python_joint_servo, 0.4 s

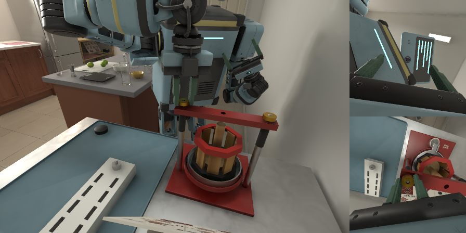R joints 123 46 -98 108 107 -93 -110, 427 -216 1150, 0 0 -100, 16 99 0, 29. L joints -2 12 -10 140 -32 62 -137, 193 113 1235, -18 -58 79, 57 59 56, 110. Torso joints 502. Base. Camera 803 -381 1337, -81 30 -50, 33 94 3
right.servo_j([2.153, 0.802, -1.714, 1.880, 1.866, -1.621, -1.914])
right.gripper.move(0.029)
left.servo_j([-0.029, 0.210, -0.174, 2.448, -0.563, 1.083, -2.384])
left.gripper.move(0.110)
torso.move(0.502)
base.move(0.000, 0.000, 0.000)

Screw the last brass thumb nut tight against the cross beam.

right.servo_j([2.218, 0.794, -1.798, 1.881, 1.899, -1.571, -1.048])
right.gripper.move(0.017)
left.servo_j([-0.031, 0.210, -0.174, 2.447, -0.562, 1.085, -2.385])
